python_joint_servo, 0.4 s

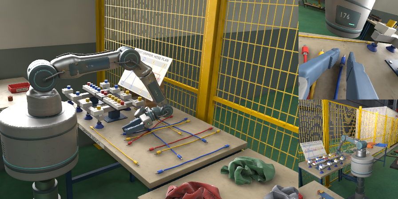R joints 3 76 73 6 97 3, 440 2 879, -90 15 -40, 16 99 0, 24. Torso joints 295. Base. Camera -146 -1365 1599, 44 83 -34, 89 -46 4
arm.servo_j([0.054, 1.327, 1.270, 0.099, 1.696, 0.055])
arm.gripper.move(0.024)
torso.move(0.295)
base.move(0.000, 0.000, 0.000)

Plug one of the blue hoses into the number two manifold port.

arm.servo_j([0.055, 1.348, 1.253, 0.098, 1.689, 0.055])
